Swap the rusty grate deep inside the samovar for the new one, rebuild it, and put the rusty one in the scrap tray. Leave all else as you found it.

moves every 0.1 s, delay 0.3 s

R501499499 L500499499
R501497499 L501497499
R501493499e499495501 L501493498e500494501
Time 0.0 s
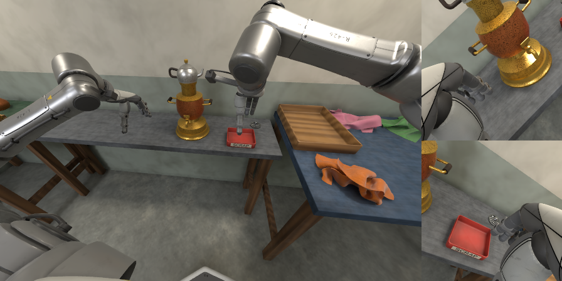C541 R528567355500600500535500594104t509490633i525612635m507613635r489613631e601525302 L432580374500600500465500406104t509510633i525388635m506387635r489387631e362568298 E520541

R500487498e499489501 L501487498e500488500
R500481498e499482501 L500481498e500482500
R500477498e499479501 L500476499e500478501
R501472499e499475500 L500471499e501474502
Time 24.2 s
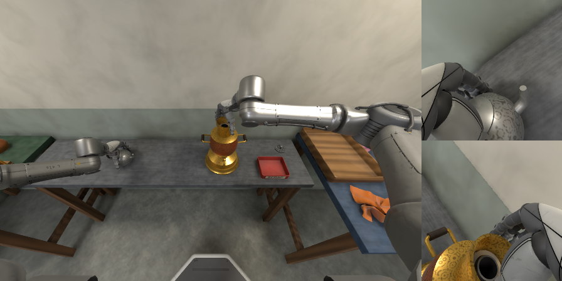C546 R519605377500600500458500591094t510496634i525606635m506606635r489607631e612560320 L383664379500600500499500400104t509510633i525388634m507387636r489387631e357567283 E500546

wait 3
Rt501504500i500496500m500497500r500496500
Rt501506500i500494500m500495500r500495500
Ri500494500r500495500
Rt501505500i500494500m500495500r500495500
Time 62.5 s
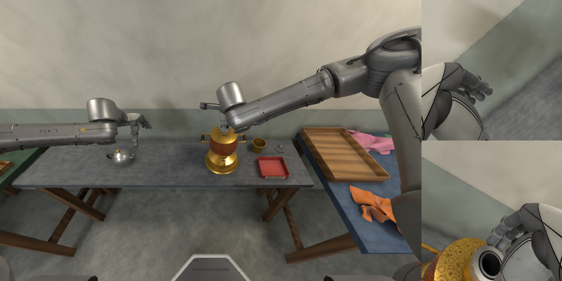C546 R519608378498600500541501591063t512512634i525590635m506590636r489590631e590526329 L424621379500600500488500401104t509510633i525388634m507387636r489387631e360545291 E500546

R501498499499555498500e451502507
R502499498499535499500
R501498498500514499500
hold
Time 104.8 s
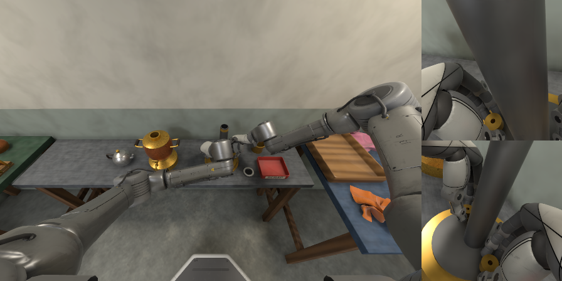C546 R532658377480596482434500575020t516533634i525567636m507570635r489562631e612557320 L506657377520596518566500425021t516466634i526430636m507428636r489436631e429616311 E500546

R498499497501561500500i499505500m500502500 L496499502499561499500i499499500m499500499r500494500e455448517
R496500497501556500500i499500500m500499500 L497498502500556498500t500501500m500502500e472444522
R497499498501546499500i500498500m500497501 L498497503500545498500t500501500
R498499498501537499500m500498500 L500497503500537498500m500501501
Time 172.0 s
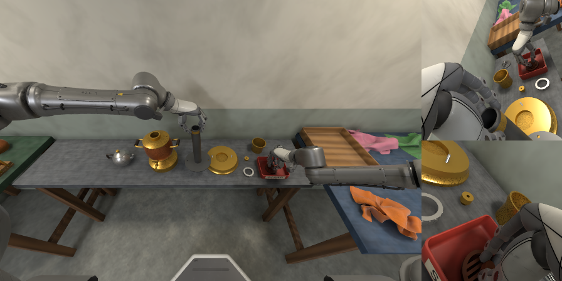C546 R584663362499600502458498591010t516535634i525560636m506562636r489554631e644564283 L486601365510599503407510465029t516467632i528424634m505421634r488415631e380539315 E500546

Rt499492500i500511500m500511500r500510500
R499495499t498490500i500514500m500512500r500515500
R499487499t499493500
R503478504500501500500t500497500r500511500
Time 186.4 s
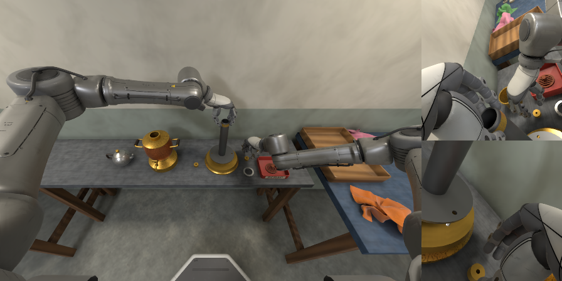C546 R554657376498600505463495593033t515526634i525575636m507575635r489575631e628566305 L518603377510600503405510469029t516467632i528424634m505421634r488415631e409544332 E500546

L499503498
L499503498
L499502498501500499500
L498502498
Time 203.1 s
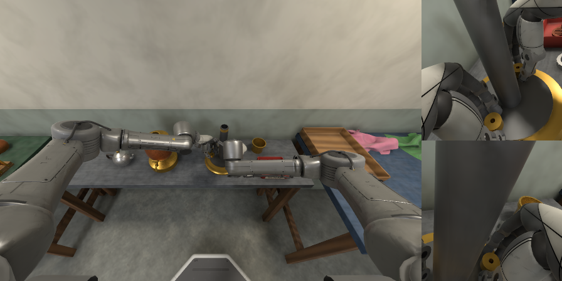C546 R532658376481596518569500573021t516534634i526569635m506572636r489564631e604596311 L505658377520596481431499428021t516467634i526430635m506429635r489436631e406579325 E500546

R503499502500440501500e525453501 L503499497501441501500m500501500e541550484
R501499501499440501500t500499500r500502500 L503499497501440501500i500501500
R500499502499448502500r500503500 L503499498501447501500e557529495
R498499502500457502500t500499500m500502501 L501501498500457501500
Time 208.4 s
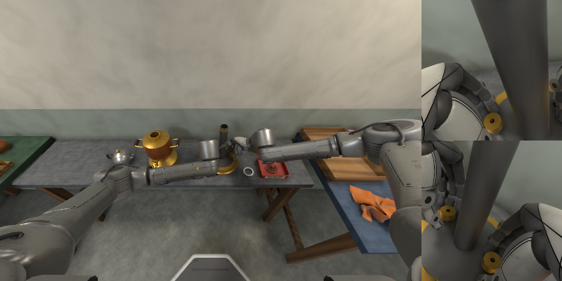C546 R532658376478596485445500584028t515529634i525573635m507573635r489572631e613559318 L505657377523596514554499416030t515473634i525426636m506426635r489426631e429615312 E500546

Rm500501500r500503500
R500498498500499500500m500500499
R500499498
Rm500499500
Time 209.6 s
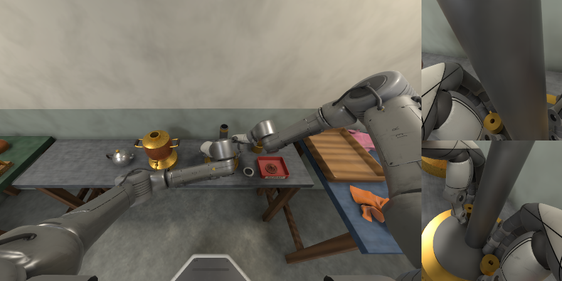C546 R532658377483596480425500566025t515530635i525570635m507571635r489572631e601546326 L505657377518596520575500434023t515469634i525430636m506429635r489429631e437617310 E500546

Rt500501500i500499500m500498500r500495500 L500499499t500498499i500504499m500501499r500505500
Rt501507498i499497499m500497499r500494500 Lt500493498i499508498m500503499
Rt501512496i499494498m500494498 Lt501490497i499510497m500504498
R499500499500503500500t501512496 L500499499500503500500t501490497
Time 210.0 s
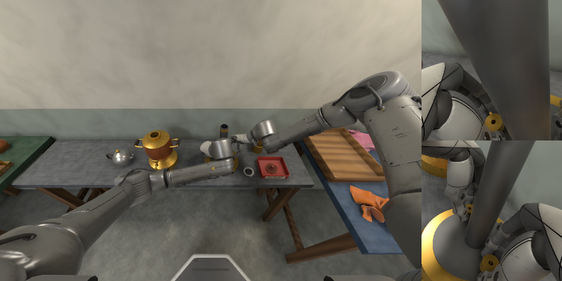C546 R532657377483596480425500566019t516533635i525566636m507569636r489567631e601546326 L505657377518596519575499434019t516467635i525431636m506431636r489435631e437617310 E500546

R498500497500515500500t501512497i499493498m499494498r500498500 L499499499500515500500t501490497m500504499r500501500e481493504
R499500495500527500500t501512497e547555470 L499499499500528500500t501490497m500504499
R502499495500535500500t501515496e543563465 L499498499500535500500t501489497i498510498
R500500496501544500500t501515496i499493498m500492498e528566467 L498499499500543499500t501488496i498510497m500505498
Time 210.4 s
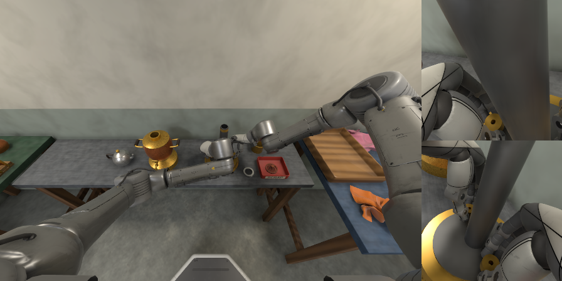C546 R532658377482596480427501569017t516533634i525565635m507568635r489562631e607551323 L505657377518596519573499431017t516465634i525432636m506432635r489438631e434616311 E500546

R500499495501554500500t501515495i499492497m500491497e512570471 L497499500500553499500t501487496i498511497
R500499495501560500500t501514495e491565483 L497499501500559499500t501487496i499512496
R498499496501562500500t501514495m500490496e472554497 L498500501499561498500t501487496
R498499496501554500500t500513496i498490497m500489496e463541506 L498499501499553498500t500487496
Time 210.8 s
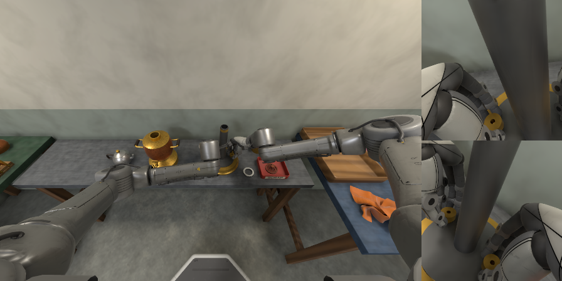C546 R532658376475597492473501596016t516536634i525566636m506569636r489560631e619576310 L505657377525597507526500404017t516465634i525432636m506432635r489439631e414607314 E500546

R499499496501543499500t500513496i498491497e464529508 L499498501499541498500t500487496m500506498
R499499497501535499500t500513496e466523508 L500498500499533499500t500487496
R499498497500531499500t500514496 L500498500500530499500t500487496
R500498497500522499500t500514495m499490496 L500498501500521500500t500487496
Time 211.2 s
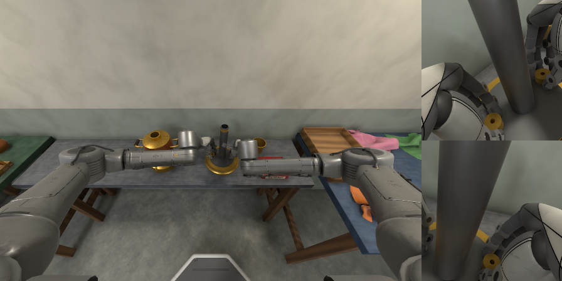C546 R532658376476596511543501590016t516536634i525566635m507570636r489560631e612591309 L505658377523597488456500410016t516465633i526432636m506432635r489439631e405592319 E500546

Rt500514495 Lt500487496
Rt500514495 Lt500487496
Rt500514496 Lt500487496
Rt500512496i499492497m500492497 Lt500489497i498510497m500504499
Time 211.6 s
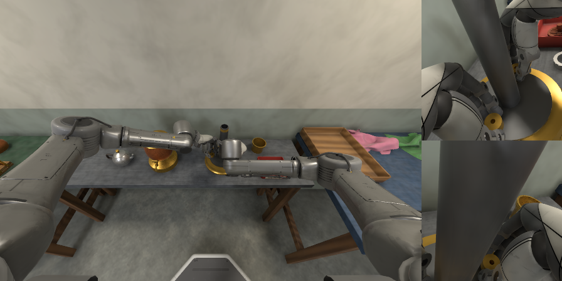C546 R532658376484597520577500563016t516536634i525566635m507569636r489560631e599600311 L505657377517596479423500437016t516465634i526433636m506433635r489439631e409571328 E500546

R500498496t500505499i500497499m500497499 L499498499500499500500t500495499i499504499m500502500
R499498496500499500500t500499500i500501500m500501500 L498498498t500501500i500499500m500499500
R499499496500498500500r500501500 L498498498500498500500r500499500
R500499497500497500500t500499500i499500500r500502500 L499499498500496500500t500501500r500498500
R500499498500487500500t500499500i499499500m500500499 L500500497500487501500t500501500i500500499m500500499
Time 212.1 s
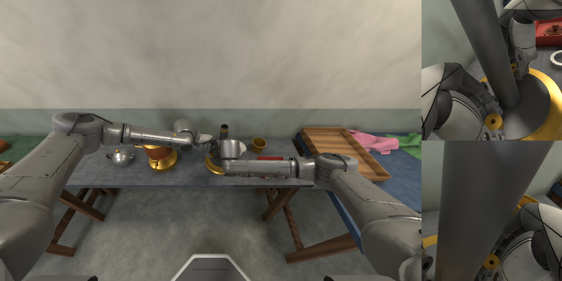C546 R532658376484597521578499563016t516536634i525566635m507570636r489560631e599600311 L505657377517596479423500437017t516465634i526432636m506432635r489439631e409571329 E500546

R501499499500474500500t500497500i499500499m500501499r500503500e525482497 L500500496500475501500t500503500i500499500m500498500r500497500e488547479
R501499499500466501500t499494500i499505499m500505499r500507500 L500500496500467500500t499505500i499495499m500495499r500494500
R501499500499460501500t499494500m500504500r500510500e535472493 L500500497500460500500r500491500
R501499501499450501500i500504499m500501500r500510500 L501500497501450500500i499497500m500497500r500491500
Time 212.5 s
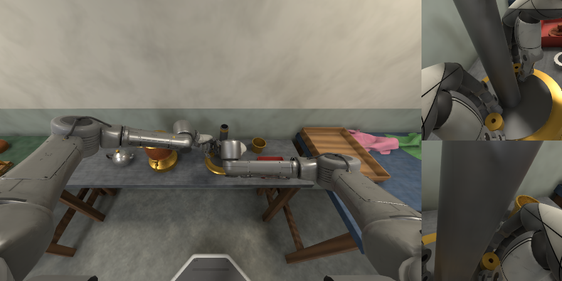C546 R532658376483597519573499569020t516534634i525570636m506572636r489562631e601599311 L505657377518596480428500431020t516466634i526430636m506430635r489437631e406575327 E500546

R502499502499442501500e532456498 L502499497501442500500t500502500m500500501e533556480
R502499502500439501500i501500500 L503499497501439500500
R501498502500444501500e500441520 L503499498501444501500i500501500e557535493
R500498502499454502500i500499501 L502500498501454501500
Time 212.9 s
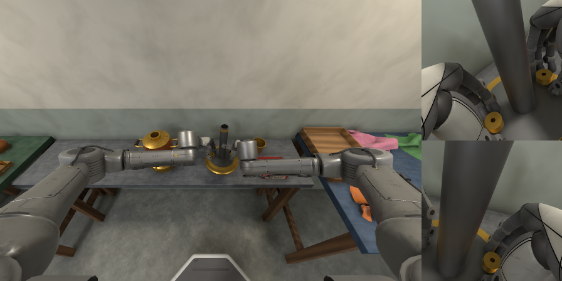C546 R532658376475597503514501599030t515528634i525575635m506574635r489573631e618583308 L505658377527596495486499401030t515471634i525425636m506425635r489427631e409604314 E500546

R498498502499463502500 L501499498501462501500
R497498502500468501500m500502501 L500499498500466501500e545511499
R499497502500477500500 L500499498500476501500
R501497502m500503501 L500499499500489501500
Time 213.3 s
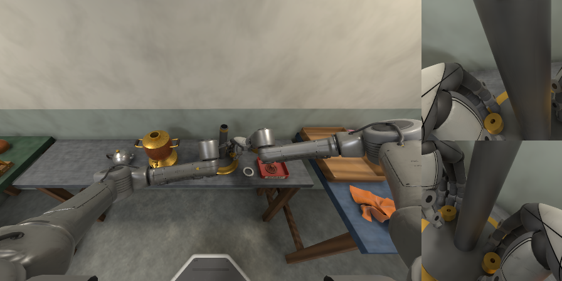C546 R532658376479596485445501583030t515528634i525574635m506572635r489574631e613559318 L505658377523596514555499416030t515472634i525426636m506426636r489426631e428616311 E500546

Rm500501500 L500499499
Rm500499500
hold
hold
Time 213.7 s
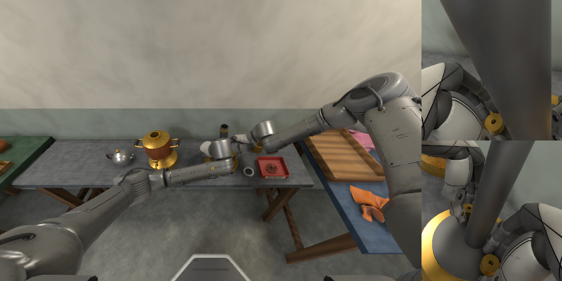C546 R532658377483596480425500566031t515528634i525574636m506574636r489574631e602546326 L505657377518596519575499434030t515472634i525426636m506426636r489426631e437617310 E500546

hold
R498500498 L499499500
hold
L499499499
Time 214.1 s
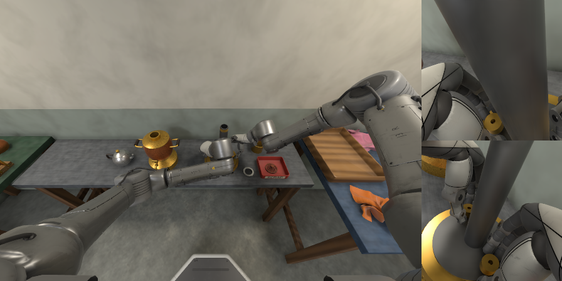C546 R532658377483596480425501566030t515528634i525574636m506574636r489574631e601546326 L505657377518596519575499434030t515472634i525426636m506426636r489426631e437617311 E500546

hold
hold
R500499499501500500500t500502500i500497500m500497500r500498500 L499499499501500500500t500499501i500504500m500503500r500503500
R501499500t501504500i500494500m500494500r500496500 Lt500497501i500506500m500506500r500505500
Ri500494500r500496500 L499499498t501496501i500506500r500505500
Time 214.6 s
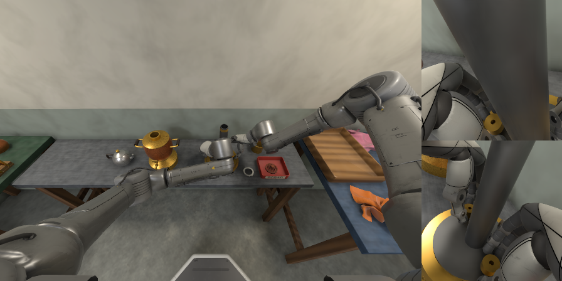C546 R532658377483596480425501566030t515528634i525574636m506574636r489574631e601546326 L505657377518596519575499434030t515472634i525426636m506426636r489426631e437617311 E500546

R500498499t501504501i500494500m500494500r500496500 Lt501495500i500506500m501506500r500505500
Ri500494500m500497500r500496500 Lt501494500i499502500m501506500r500505500
Rt501504500i500498499m500499499r500496500 Lt501494499i499501499m500501499r500505500
Rt500504499i499496499m500497499r500494500 Lt500496499i499505499m500502499r500506500
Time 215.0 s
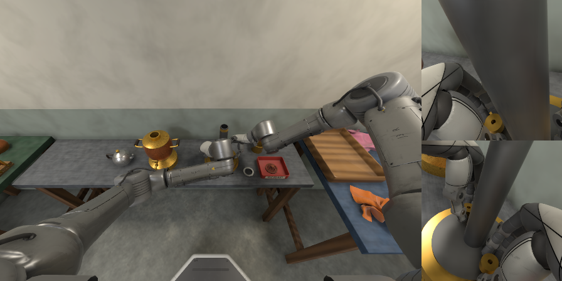C546 R532658377483597480425500566021t515532634i525568636m506568636r489570631e602546326 L505657377518596520575500434021t515469635i526432636m506431636r489431631e437617310 E500546

Rt501510497i499494498m500495498r500493500 Lt501490497i499508498m499504498r500505500
Rt501515495i499490497m500493498 Lt501486496i499512497m500507498
R499499498500503500500t501515495i499489496 L500499499500503500500t501484495m500507497
R498500496500514501500t501516495i498488496m500492497r500498500 L499499499500514500500t501484495i498512496r500501500
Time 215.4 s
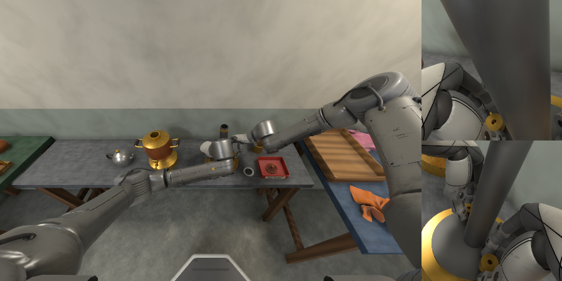C546 R533658377483597480425500566019t516533635i525568636m506568636r489563631e602546326 L505657377518596520575500434018t516467635i525432636m507432636r489438632e437617310 E500546

R499500495500526500500t501516495i498489497e547555469 L499499499500526500500t501484495r500501500e467490504
R502499495500532500500t501517495i499492498m500494498e542562465 L499499499500533500500t501484495
R501500495501540500500t501515495e528565466 L498499499500540499500t501485495
R500500495501551500500t501514496m499491497e513570469 L498499500500550499500t501485495i499512496
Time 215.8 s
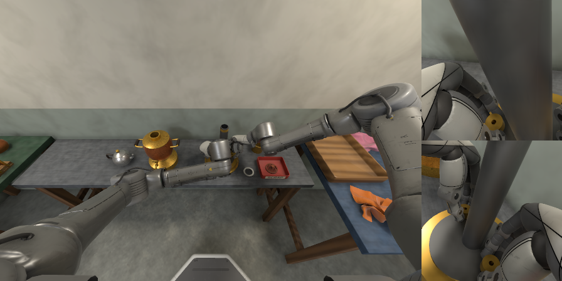C546 R532658377480596483438501579016t516535634i525565635m507568636r489560631e613558319 L505657377521596517562500422017t516466634i525433636m507433635r489440632e430615311 E500546

R500499495501559501500t501513496i498491497m499491497e493566480 L497500500500558499500t501485495
R499499495501561501500t501513496e474556494 L498500500499561499500t501485496
R498499496501556500500t501513496m500489496e464544504 L498499500499556499500t500486496
R499499496500545500500t501513496e462533508 L499499500499545499500t500487496i498513496m499508497
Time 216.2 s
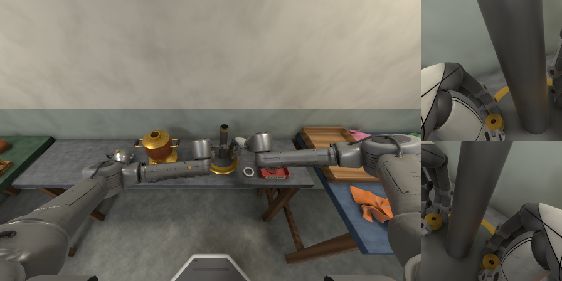C546 R532658377474597500501500600016t516536634i526566636m506569637r489559631e619583307 L505657377526597500499501400016t516465634i526433636m507432635r489440631e410604314 E500546

R499499497500536500500t500513496e465524508 L500499500500536499500t500487496
R499499497500533499500t501513496 L501499500500532499500t500486496
R500499497500524499500t501514496 L500499500500522500500t500486496m500508498
Rt501514496 L499498500t500486496
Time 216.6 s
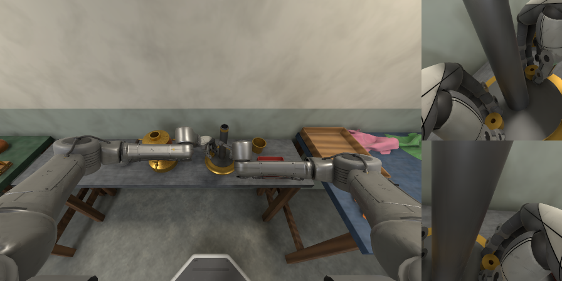C546 R532658376478596516558500582016t516535634i525566636m507568636r489559631e610595308 L505657377521596485442500419017t516465634i526432636m506432635r489440631e404587321 E500546

Rt501514496 Lt500485495
Rt501514496 Lt500485495
Rt501513496i499492497m499492496 Lt500487496i498511496m500506497
R499499497t500506499i499496499m500496499 L499499498t500494499i499505499m500503499
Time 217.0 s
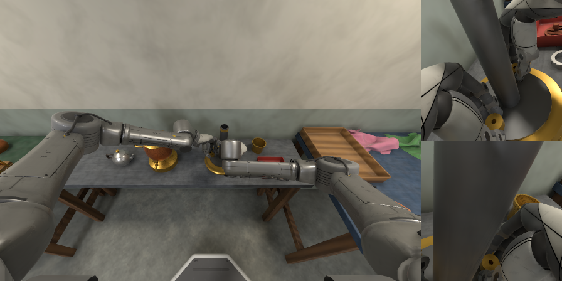C546 R532658377483596521577500564016t516535634i525565636m507568636r489559631e600602310 L505657377517596480423501436016t516465634i526433636m506433636r489440631e408571329 E500546

Rt500499500i500501500m501500500 L498499497t500501500i500501500m499500500
R499498497500498500500m501500500r500501500 L498499497500498500500i500499500m500499500r500499500
R499499497500497500500t500499500m500500499 L499499497500497500500t500501500
R500499498500488500500t500499500i499500500m499500500r500502500 L500500496499488500500t500501500i500500499m500500499r500498500e493528489
R501499499500475500500t500498500i499501500m499501500r500503500e525482498 L500500496499475501500t500503500i500500499m500500499r500497500e488551477
R501499499500466500500t499495500i499505499m500505499r500507500 L499501496500466500500t499506500i500495499m500496499r500493500
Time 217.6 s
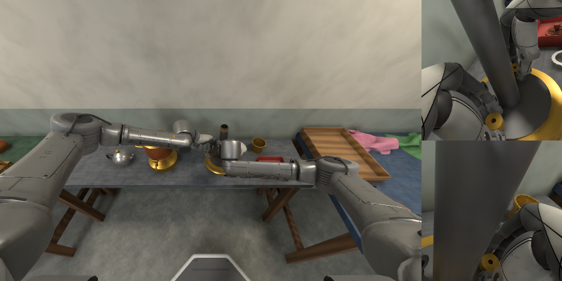C546 R532658376483596521576500565020t516533634i526568636m507570637r489560631e600602310 L504657377518596480424501435020t516466634i526430637m506430636r489440631e407572328 E500546

R501499500500459500500t499494500i499507499m500505499r500511500e535471494 L500500497501459500500i499494499m500496499r500490500
R501499501500449500500t499496500m500503499r500511500 L500500498501449500500i499496500m500498499r500489500
R502499501499442500500i500502500e532455498 L502499498501441500500i499499500e535556479
R502499501499439501500i500499500m500499500 L502499498501438500500i499501500m500501500
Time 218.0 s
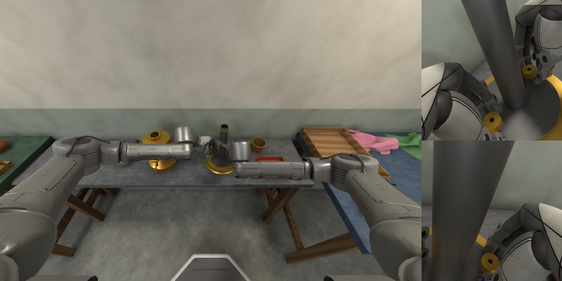C546 R532658376477596513549499587026t515530634i525571636m507573636r489565631e608596309 L504657377523596487450500413027t515470634i526427635m506426636r489435631e403587321 E500546

R501499502499444501500m500499500e501439522 L503498498501444500500e557535492
R500499503500456502500 L501500498501455500500i500501500
R498498502500465501500 L500499499501464501500m500501500
R497499501500469501500m500502501 L500499499500468501500e542509501
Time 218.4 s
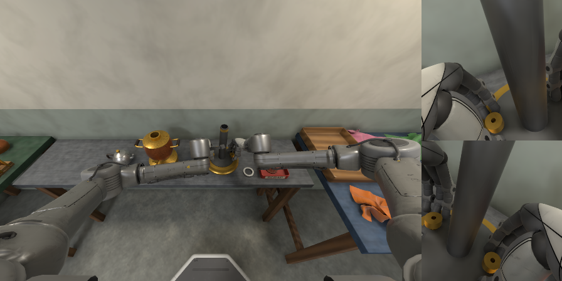C546 R532658376477597490463501593030t515527634i525574635m506573635r489574631e619573311 L505657377526596509535499407031t515472634i525425635m506425635r489426631e419613312 E500546

R499497502500476500500 L500498499500474501500e533500505
R502497502500488499500r500503501 L499498500501485501500
R501498500499496499500
hold
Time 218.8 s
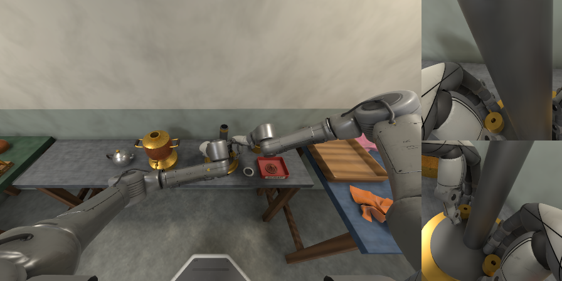C546 R532658377481596481427499568031t515527634i524574635m506574635r489573631e604549325 L505658377519596519572499431030t515473634i525426635m506426635r489425631e435617311 E500546

hold
hold
Rt501503500i500497500m500496500r500497500 Lt500497500i500503500m500503500r500504500
R498498499500501500500t501505500i500495500m500495500r500496500 L500499500499501499500t501495500i500505500m500505500r500505500
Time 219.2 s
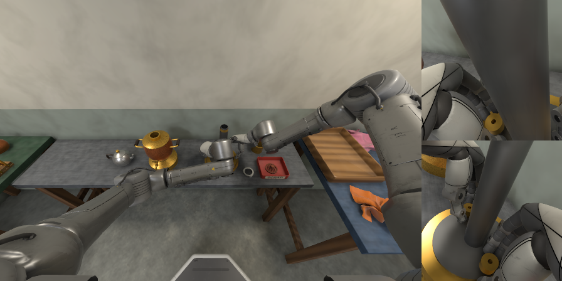C546 R533658377483596480424500565031t515527634i524574635m506574636r489575631e600546327 L505657377517596521575500434030t515473634i525426635m506426635r489425631e437617311 E500546

Rt501505500m500494500r500496500 Lr500505500
Rt501504500i500495500m500494500r500496500 Lt501496500i500505500m500505500r500505500
Rt501504500i500495500m500494500r500496500 Lt501496500i500505500m501500500r500505500
Rt500499500i500495500m500499500r500496500 Li500505500r500505500
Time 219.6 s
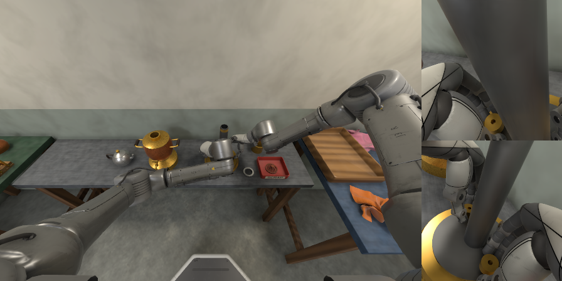C546 R532658377482596480425500566023t515531634i524570635m506569636r489571631e601546326 L505658377518596519575499434022t515468634i525430635m506430635r489430631e437617311 E500546

Rt500502500i500499500m500498499r500495500 Lt500498499i499501499m500502499r500504500
Rt501508498i500497499m500497498r500494500 Lt501493498i499504499m499505499
Rt501515496i499494498m500495498 Lt501489497i499506498
R499500497500502500500t502517495i499492497m500494498 L499499499500502500500t501490497m500504499
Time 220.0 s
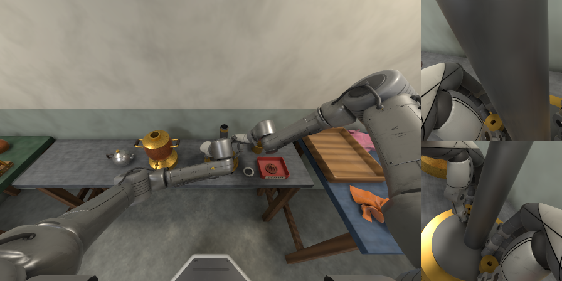C546 R532658377482596480425500566020t515531635i525567636m507567636r489566631e601546326 L505657377518596520575499434019t516467634i525433636m507430635r489436632e437617311 E500546

R498501496500512500500t501516495 L499499498500512500500t501490497i499507498m500504499r500501500
R499500495500524500500t501516495i499492497m500493497r500499500e550556469 L498499498500524500500t500490497e470491504
R502499495500530500500t501516495i499494498e546564464 L499499498500530500500t500490497m500505498
R501500495501536500500t501514496m499491497e531564466 L498499499500535499500t500489497i499508498
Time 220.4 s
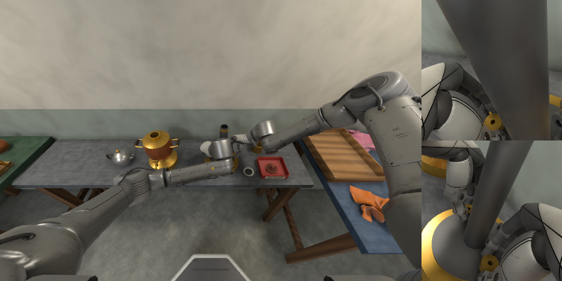C546 R532658377481596481429500571016t516533634i525565635m507567636r489562631e606550324 L505658377519596518571499429017t516465634i525433636m506431636r489437632e435616311 E500546

R499500495501546500500t501513497i499492498m499490497e516570468 L497500500500546499500t500487496i499509497m500506498
R499499495501557500500t501512497e499569475 L497500500500557499500t500486496
R499499495501562501500t500512496m500489496e479561489 L497500500500561499500t500486496
R498500496501559501500t500511496e465549501 L497499501499558499500t500487496
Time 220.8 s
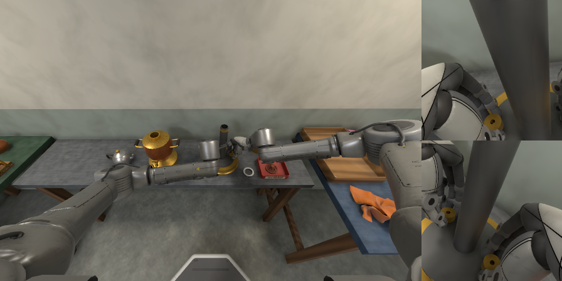C546 R532658376475597492473501596016t516536634i525566635m506569636r489561631e620575309 L505657377525596507527500404017t516465634i525433636m506431635r489438631e417609313 E500546

R498499496501548500500t500511496e462536506 L498499501499547499500t500487496i498509497m500507498
R499499496500537499500t500512496e464526507 L499499501499537498500t500488496
R499499497500532499500t500512496e466521507 L499499501500532499500t500487496
R499499497500528499500t500512496 L499499501500527499500t500487496
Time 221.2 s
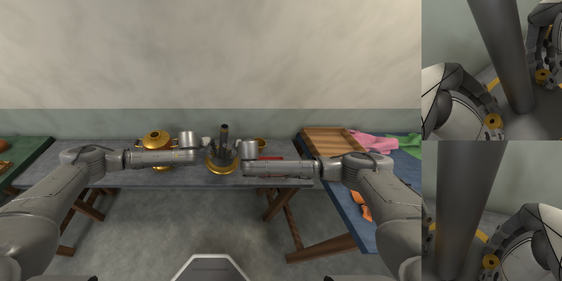C546 R532658376476596514549500587016t516536634i525566636m507569636r489561631e610596307 L505658377522597487451499413016t516464634i525433635m506431636r489438631e404589320 E500546

R500499497500517500500t500512496 L499498501500516500500t500487496
R500499497t500513496 L499498500500505500500t500487496
Rt500513496 Lt500486496
Rt500513496 Lt500486496
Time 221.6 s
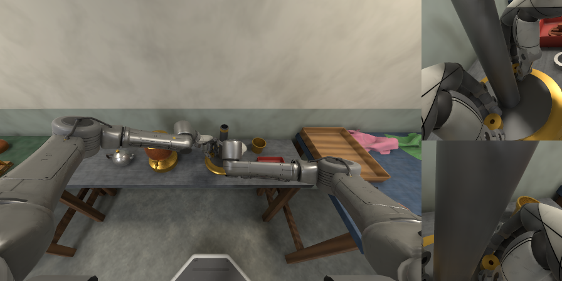C546 R532658377483596521576499565016t516535634i525566636m507569636r489561631e601602309 L505658377518596479424500436016t516465634i525433635m507431636r489438631e407574328 E500546

Rt500508498i499495498m500493498 Lt500491497i499506498m500504498
R499499496t500502500i500499500m500498500 L498499499t500498500i500501500m500501500
R499499496500499500500t500499500i500501500m500501500 L498499499500499500500t500501500i500499500m500499500
R499499497500498500500r500501500 L498499499500498500500r500499500
R499500497499493500500i500500499m500500499r500502500 L498499498500493501500t500501500i500499500m500499500r500498500
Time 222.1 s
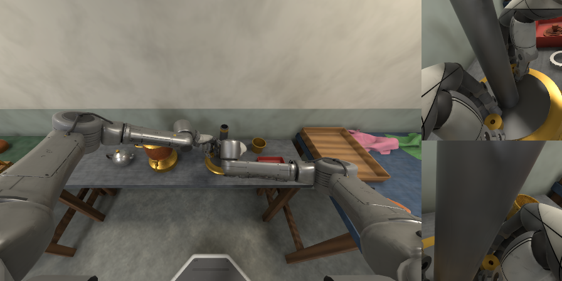C546 R532658377483596521578500563017t516535634i525566636m507569637r489561631e599603309 L505658377517596479423500437017t516465634i525432635m507431636r489438631e409571329 E500546

R500500498499482499500t500498499i499500499m500500499e518487500 L500500496500482501500t500501500e488538483
R501499499500471500500t499496500i499502499m500502499r500504500 L500500496500472500500t499504500i499497500m500497500r500496500e487558474
R501499499500466500500t499494500i499505499m499504499r500509500 L499500497500466500500t499505500i499496499m500496499r500493500
R501499500500458500500i499505500r500511500e535471493 L500500497500458500500i500496499r500490500
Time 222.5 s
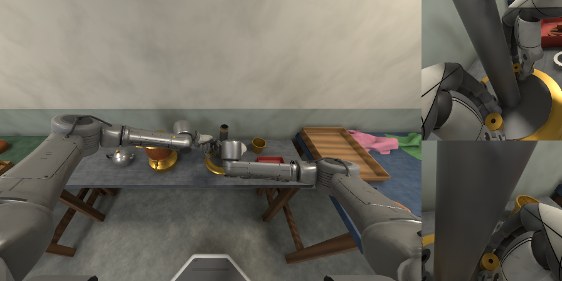C546 R532658376481596519570499572021t516534634i526570636m507572636r489562631e602601309 L505657377519596481430499428021t516467634i525430636m507429636r489436631e406577326 E500546

R502499501499448500500m500501500 L502500496501448500500m500499499
R503499502499441501500e531452501 L502500496501441500500t500501500m500501500e539554481
R502499502499439501500i500499500 L503499497501439500500t500501500e554545488
R501498503500448502500 L503499498501448501500i500501500
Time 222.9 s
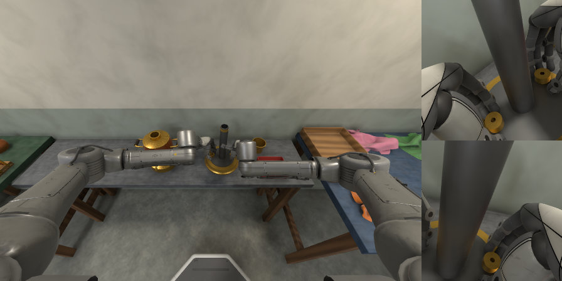C546 R532658376476597508528499596031t515528634i525575635m506575636r489572631e613594307 L505658377526596491472499404029t515471634i524426635m507425635r489428631e404595318 E500546

R500498503500461502500t500500501 L502500498500461501500i500501501
R498498501499469501500 L501500498500469501500e541512499
R497499500499472501500m500502501 L501499498500472501500
R499497502500478500500 L501498499500477501500
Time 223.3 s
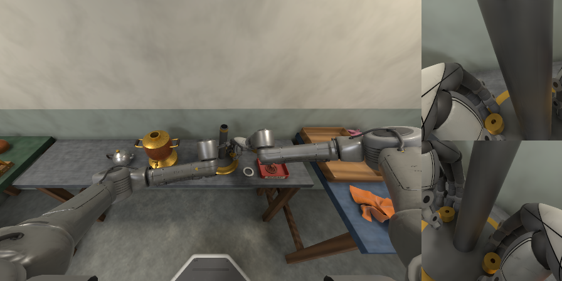C546 R532658376477597488453500588030t515528634i524574635m507573635r489574631e619572311 L505657377525596512547499412030t515472634i525426635m507426635r489426632e421613311 E500546

R502497503500488499500r500502501 L501499499500487501500
R501498501500496499500
R500499498
hold
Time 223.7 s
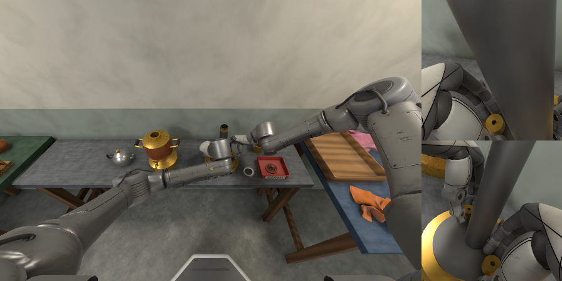C546 R532658377482596480425500566031t515528635i524574635m507574636r489574631e601546326 L505657377518596520575499434030t515472634i525426636m507426635r489426632e437618310 E500546

Rm500499500
Rt500503500i500499500m500498500r500499500 Li500503500m500502500r500502500
Rt501506500i500496500m500494500r500495500 Lt501496501i500506500m500505500r500505500
R499500498500501500500t501506500i500496500m500494500 L500499499500501500500i500507500m500505500r500505500
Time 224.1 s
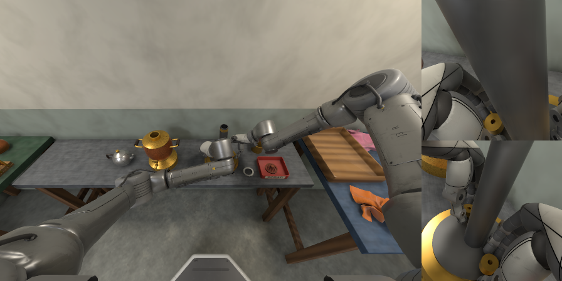C546 R532658377483596480425500566031t515528635i524574635m507574636r489574631e600545327 L505657377518596520576500434030t515472634i525426636m507426635r489426632e437618310 E500546

Rt501506500i500495500m500494500r500495500 Lt501495500i500507500m500505500r500506500
Rt500500499i500495500m500494499r500495500 Lt501494500i500502500m500501500r500506500
Ri500495500m500499499r500495500 Lt501494499i500501499r500506500
Ri500498500r500495500 Lt500498500r500506500
